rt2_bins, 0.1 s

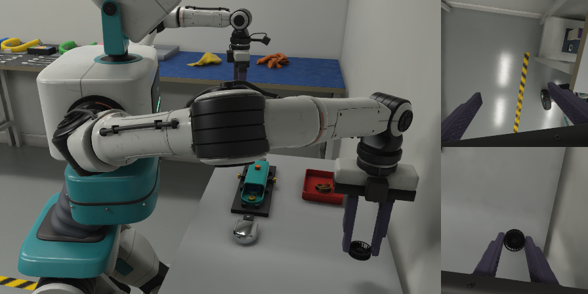R 531 -294 894, 0 0 -100, 96 -27 0, 40. L 387 454 940, 0 0 -100, 0 -100 0, 128. Base. Camera 224 -868 1373, 7 90 -43, 100 -7 1

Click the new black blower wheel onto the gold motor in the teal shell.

0 119 142 129 128 128 128 200 128 128 128 128 128 128 0 128 128 128
